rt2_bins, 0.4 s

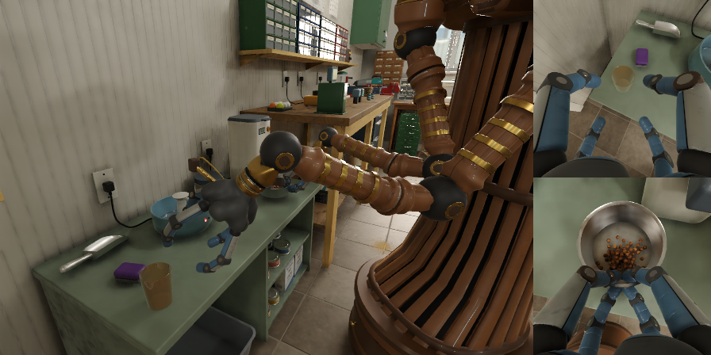R 440 -456 57, 47 -29 -83, -88 -28 -40, 11, tips 0 -16 177, 15 -1 176, -1 15 176, -15 2 177. L 866 65 182, 64 -22 -73, 25 -84 48, 103, tips 0 62 179, 61 0 179, 0 -61 179, -62 1 179. Camera 849 606 524, -25 -90 -35, -96 27 0

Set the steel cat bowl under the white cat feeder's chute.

0 89 87 124 129 129 94 255 128 128 128 128 128 128 128 128 128 128 128 128 128 128 128 128 128 128 120 128 128 128 128 128 128 128 128 128 128 128 128
